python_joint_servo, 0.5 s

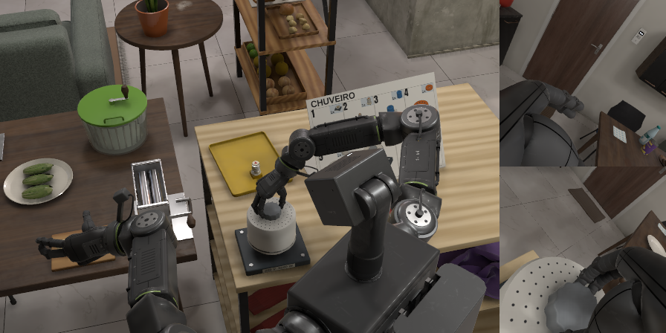R joints 107 68 -117 112 111 -45 -35, 468 -223 158, 1 -2 -100, 39 92 -2, 43, tips 13 12 105, 21 68 105, 6 68 105, -8 35 48, -18 34 43. L joints 0 133 22 127 -119 69 -1, 513 326 502, 94 -14 -30, -12 -99 9, 81, tips 13 11 103, 20 -89 104, 5 -89 105, -8 -34 56, -18 -33 50. Torso joints 709. Base. Camera -342 722 1412, 51 -55 -66, -75 -66 -3
right.servo_j([1.875, 1.180, -2.042, 1.948, 1.945, -0.793, -0.606])
right.gripper.move(0.043)
right.move_thumb(0.013, 0.012, 0.105)
right.move_index(0.021, 0.068, 0.105)
right.move_middle(0.006, 0.068, 0.105)
right.move_ring(-0.008, 0.035, 0.048)
right.move_little(-0.018, 0.034, 0.043)
left.servo_j([0.001, 2.325, 0.385, 2.211, -2.082, 1.205, -0.016])
left.gripper.move(0.081)
left.move_thumb(0.013, 0.011, 0.103)
left.move_index(0.020, -0.089, 0.104)
left.move_middle(0.005, -0.089, 0.105)
left.move_ring(-0.008, -0.034, 0.056)
left.move_little(-0.018, -0.033, 0.050)
torso.move(0.709)
base.move(0.000, 0.000, 0.000)

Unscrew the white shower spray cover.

right.servo_j([1.762, 0.883, -1.957, 1.528, 2.358, -1.410, -1.745])
right.gripper.move(0.028)
right.move_thumb(0.014, 0.049, 0.092)
right.move_index(0.018, 0.047, 0.101)
right.move_middle(0.005, 0.047, 0.099)
right.move_ring(-0.009, 0.036, 0.047)
right.move_little(-0.018, 0.035, 0.043)
left.servo_j([0.000, 2.327, 0.386, 2.210, -2.081, 1.205, -0.015])
left.move_thumb(0.013, 0.010, 0.103)
left.move_middle(0.006, -0.089, 0.105)
